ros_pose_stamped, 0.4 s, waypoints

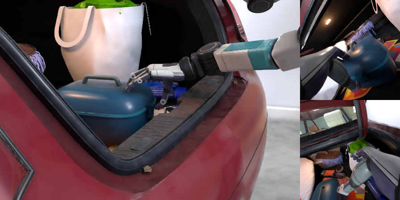R 638 100 438, 40 70 -59, 87 -48 1, 93, tips 15 -10 122, 21 103 119, 4 105 123, -13 105 119, -28 101 98. L 564 393 135, 50 13 -85, -83 -22 -52, 86, tips 14 -1 124, 21 -100 120, 4 -103 123, -13 -101 121, -28 -99 100. Camera 36 1575 483, 38 -88 -27, -92 -39 -3
right_pose: {position: {x: 0.6379, y: 0.1000, z: 0.4382}, orientation: {x: -0.767, y: -0.455, z: -0.392, w: 0.225}}
right_gripper: {position: 0.0931}
right_thumb: {thumb_x: 0.0148, thumb_y: -0.0097, thumb_z: 0.1220}
right_index: {index_x: 0.0213, index_y: 0.1034, index_z: 0.1191}
right_middle: {middle_x: 0.0039, middle_y: 0.1051, middle_z: 0.1229}
right_ring: {ring_x: -0.0126, ring_y: 0.1054, ring_z: 0.1195}
right_little: {little_x: -0.0284, little_y: 0.1015, little_z: 0.0984}
left_pose: {position: {x: 0.5637, y: 0.3926, z: 0.1349}, orientation: {x: -0.762, y: 0.588, z: -0.165, w: 0.214}}
left_gripper: {position: 0.0860}
left_thumb: {thumb_x: 0.0142, thumb_y: -0.0008, thumb_z: 0.1238}
left_index: {index_x: 0.0209, index_y: -0.1005, index_z: 0.1200}
left_middle: {middle_x: 0.0041, middle_y: -0.1031, middle_z: 0.1227}
left_ring: {ring_x: -0.0126, ring_y: -0.1012, ring_z: 0.1206}
left_little: {little_x: -0.0285, little_y: -0.0995, little_z: 0.0996}

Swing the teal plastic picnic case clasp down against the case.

right_pose: {position: {x: 0.6383, y: 0.1003, z: 0.4382}, orientation: {x: -0.767, y: -0.455, z: -0.392, w: 0.225}}
left_pose: {position: {x: 0.5502, y: 0.3914, z: 0.1687}, orientation: {x: -0.759, y: 0.583, z: -0.177, w: 0.229}}
left_gripper: {position: 0.0931}
left_thumb: {thumb_x: 0.0153, thumb_y: 0.0107, thumb_z: 0.1213}
left_index: {index_x: 0.0210, index_y: -0.1041, index_z: 0.1188}
left_middle: {middle_x: 0.0041, middle_y: -0.1064, middle_z: 0.1230}
left_ring: {ring_x: -0.0126, ring_y: -0.1054, ring_z: 0.1196}
left_little: {little_x: -0.0286, little_y: -0.1018, little_z: 0.0982}
